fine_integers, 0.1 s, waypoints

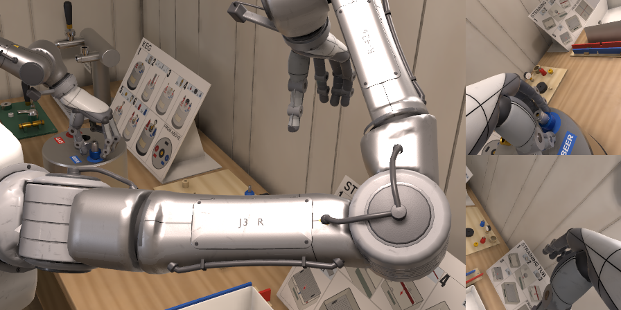R 499 -332 539, 0 0 -100, 100 0 0, 104, tips 9 -10 133, 25 112 135, 7 113 135, -11 113 131. L 606 264 223, -1 2 -100, -53 85 2, 30, tips 15 -28 134, 25 -74 135, 6 -74 135, -11 -45 66. Base. Camera -367 -786 980, 73 50 -48, 58 -82 3
49895,-33214,53867,-22201,-22197,15,10370,876,-997,13307,2489,11225,13492,652,11268,13535,-1138,11308,13135,60595,26443,22348,8645,-30123,-293,2954,1495,-2835,13366,2549,-7394,13546,648,-7424,13515,-1066,-4466,6608,0,0,0

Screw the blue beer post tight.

49878,-33170,53872,-22205,-22206,6,10370,877,-993,13308,2491,11221,13493,655,11266,13535,-1140,11305,13136,60413,26049,22479,12900,-28622,-18,2862,1448,-2862,13372,2538,-7334,13559,556,-7327,13587,-1064,-4416,6721,-46,-80,9
